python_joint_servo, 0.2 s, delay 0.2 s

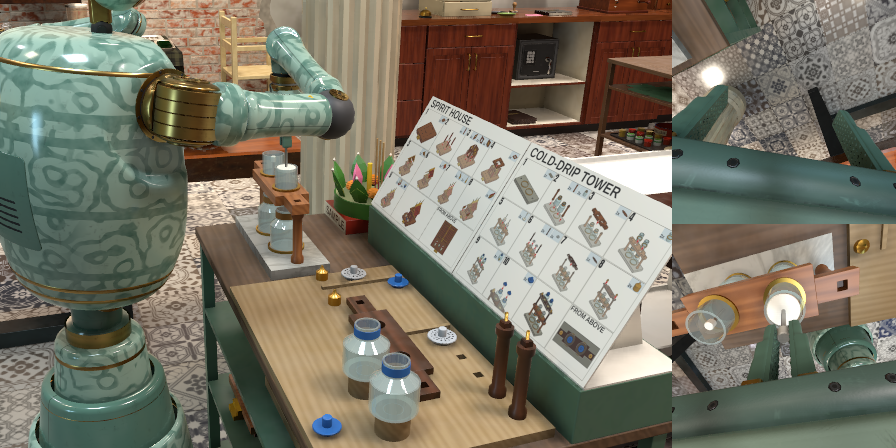R joints 86 11 -68 85 129 -138 -30, 493 -26 1045, 0 0 -100, -47 -88 0, 12. L joints 81 82 -63 120 138 -126 107, 375 397 1064, 0 0 -100, -43 90 0, 110. Torso joints 341. Base. Camera -686 -1237 1520, 69 62 -37, 67 -74 2
right.servo_j([1.496, 0.191, -1.195, 1.477, 2.260, -2.412, -0.518])
right.gripper.move(0.012)
left.servo_j([1.421, 1.428, -1.104, 2.088, 2.415, -2.200, 1.875])
left.gripper.move(0.110)
torso.move(0.341)
base.move(0.000, 0.000, 0.000)

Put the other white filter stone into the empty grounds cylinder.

right.servo_j([1.336, 0.189, -1.166, 1.484, 2.059, -2.344, -0.610])
right.gripper.move(0.009)
